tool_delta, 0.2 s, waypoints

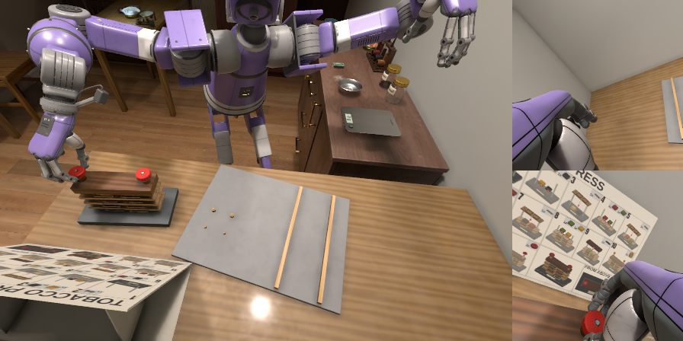R -405 457 371, 1 100 -1, -39 0 -92, 27, tips 14 25 124, 25 66 126, 6 68 126, -10 44 55. L 382 223 554, 0 100 0, -30 0 96, 96, tips 15 12 123, 21 -106 124, 4 -106 125, -13 -107 122. Base. Camera 1438, 3 76 64, 100 -4 0

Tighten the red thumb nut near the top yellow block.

R498501494500500501508t501494500i499507500m500505499r500499502 L500500500 B501500500
